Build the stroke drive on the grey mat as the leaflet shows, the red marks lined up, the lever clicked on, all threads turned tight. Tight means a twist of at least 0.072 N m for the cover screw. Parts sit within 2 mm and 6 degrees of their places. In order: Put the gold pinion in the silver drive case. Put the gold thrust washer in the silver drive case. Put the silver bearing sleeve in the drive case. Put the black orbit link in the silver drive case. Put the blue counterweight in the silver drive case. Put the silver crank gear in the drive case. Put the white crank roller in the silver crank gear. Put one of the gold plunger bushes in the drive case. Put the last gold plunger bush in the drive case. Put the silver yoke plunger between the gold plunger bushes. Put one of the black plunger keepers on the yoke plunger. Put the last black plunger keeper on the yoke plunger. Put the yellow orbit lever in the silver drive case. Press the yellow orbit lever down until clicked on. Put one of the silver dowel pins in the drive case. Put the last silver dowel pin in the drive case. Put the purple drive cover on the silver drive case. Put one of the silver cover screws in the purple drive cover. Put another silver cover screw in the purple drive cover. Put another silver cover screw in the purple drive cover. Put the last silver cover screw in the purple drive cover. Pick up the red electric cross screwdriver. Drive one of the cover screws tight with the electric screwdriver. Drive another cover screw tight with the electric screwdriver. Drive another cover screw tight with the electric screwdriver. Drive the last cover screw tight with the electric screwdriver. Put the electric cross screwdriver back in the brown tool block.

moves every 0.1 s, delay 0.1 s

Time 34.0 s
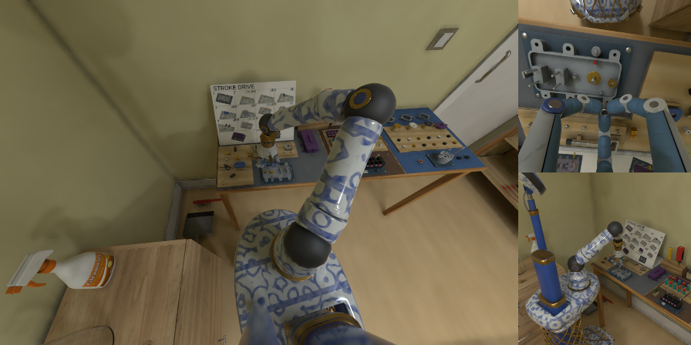C557 R505669374499600501404499529008t500488632i510506632m489506632e555557333 E486557

R512509487499502500500e506499495
R505507495e502501500
Re500501501
hold
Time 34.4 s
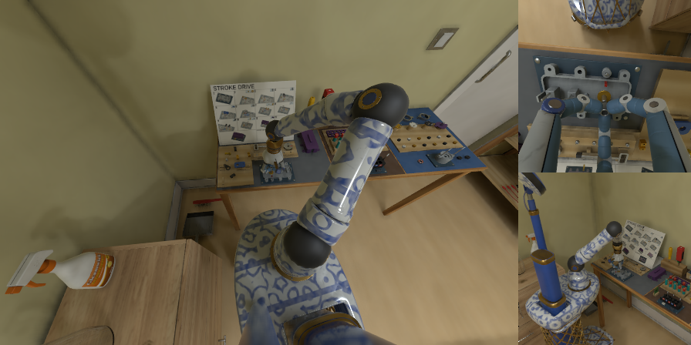C557 R510671369499600500405499532008t500488632i510506632m489506632e558555330 E486557

R500499500
hold
R501502499
R501503499
R501503500
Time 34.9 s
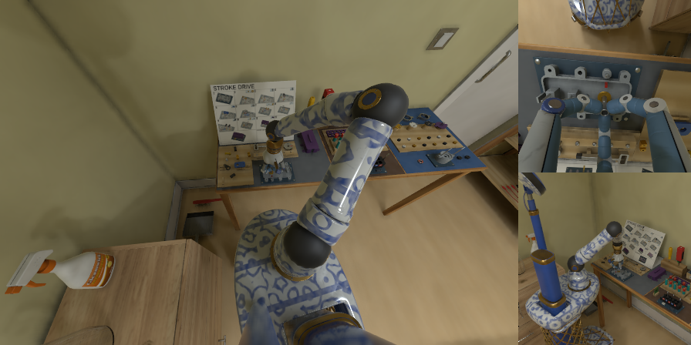C557 R510671368499600500405499532008t500488632i510506632m489506632e558555330 E486557

R500503500
R500502500
R500502500
R500503500i497497499m504498498
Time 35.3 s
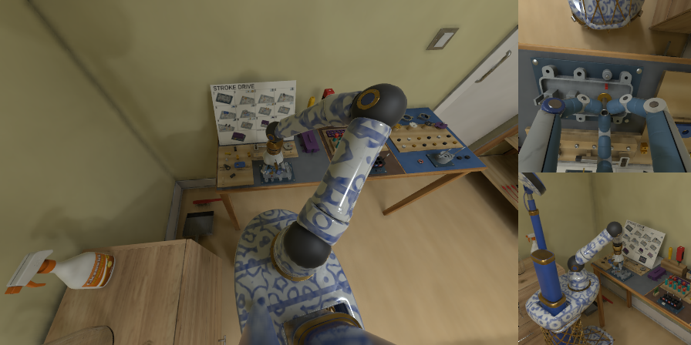C557 R510673368499600499405499532008t500488632i510506632m489506632e558556330 E486557

R500505500
R501505500
R500505500
R500506500
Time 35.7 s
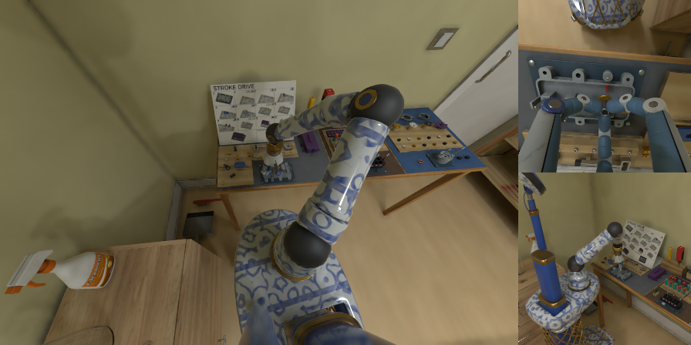C557 R510675369499600499405499532008t500488632i510506633m489506632e558556331 E486557

R500505500
R500503500
hold
hold
